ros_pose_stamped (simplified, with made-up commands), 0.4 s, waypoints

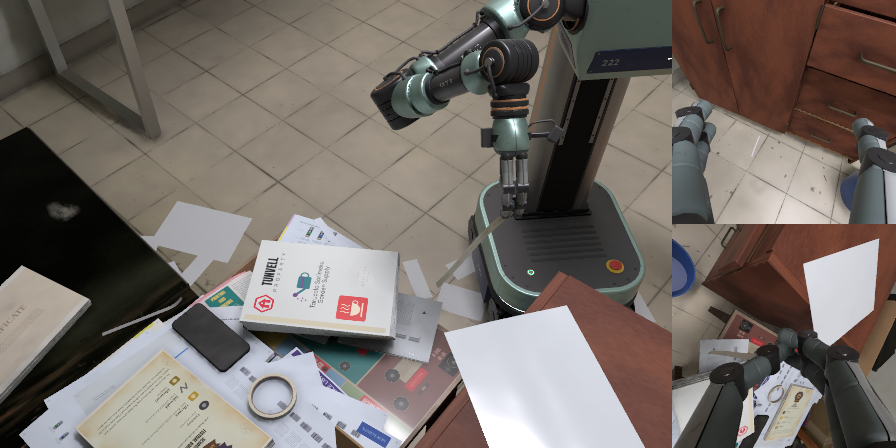R 514 -374 938, 60 0 -80, 80 -7 60, 0, tips 0 -1 145, 12 3 146, -12 6 148. L 627 252 716, 77 -40 -50, -41 -91 8, 126, tips 0 75 145, 12 -74 147, -12 -74 147. Camera 1252 -683 1760, -66 2 -75, 6 100 -3
right_pose: {position: {x: 0.5140, y: -0.3737, z: 0.9384}, orientation: {x: 0.695, y: 0.646, z: 0.233, w: 0.214}}
right_gripper: {position: 0.0000}
right_thumb: {thumb_x: 0.0000, thumb_y: -0.0012, thumb_z: 0.1451}
right_index: {index_x: 0.0115, index_y: 0.0026, index_z: 0.1463}
right_middle: {middle_x: -0.0115, middle_y: 0.0059, middle_z: 0.1478}
left_pose: {position: {x: 0.6270, y: 0.2521, z: 0.7161}, orientation: {x: 0.850, y: -0.164, z: 0.480, w: 0.141}}
left_gripper: {position: 0.1261}
left_thumb: {thumb_x: 0.0000, thumb_y: 0.0752, thumb_z: 0.1454}
left_index: {index_x: 0.0115, index_y: -0.0741, index_z: 0.1465}
left_middle: {middle_x: -0.0115, middle_y: -0.0741, middle_z: 0.1465}

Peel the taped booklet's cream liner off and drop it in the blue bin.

right_pose: {position: {x: 0.4973, y: -0.2702, z: 0.9006}, orientation: {x: 0.596, y: 0.731, z: 0.298, w: 0.149}}
right_gripper: {position: 0.0004}
right_thumb: {thumb_x: 0.0000, thumb_y: 0.0048, thumb_z: 0.1421}
right_index: {index_x: 0.0115, index_y: -0.0014, index_z: 0.1443}
right_middle: {middle_x: -0.0115, middle_y: -0.0010, middle_z: 0.1448}
left_pose: {position: {x: 0.6269, y: 0.2522, z: 0.7161}, orientation: {x: 0.850, y: -0.164, z: 0.481, w: 0.141}}
